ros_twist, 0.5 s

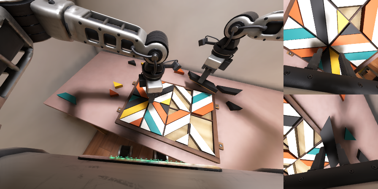R 450 -262 92, -4 1 -100, 74 -67 -3, 30. L 345 -15 78, 0 -1 -100, -99 -17 0, 45. Base. Head 4 55. Camera 112 5 414, 57 4 -82, 7 -100 0

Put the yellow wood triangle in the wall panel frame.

right_twist: {linear: {x: -0.122, y: 0.154, z: -0.032}, angular: {x: -0.03, y: 0.07, z: -0.59}}
right_gripper: {position: 0.000}
left_twist: {linear: {x: 0.128, y: 0.238, z: -0.006}, angular: {x: 0.01, y: 0.00, z: -0.66}}
left_gripper: {position: 0.045}
cmd_vel: {linear: {x: 0.000, y: 0.000}, angular: {z: 0.000}}
head: {pan: 0.00, tilt: 0.00}
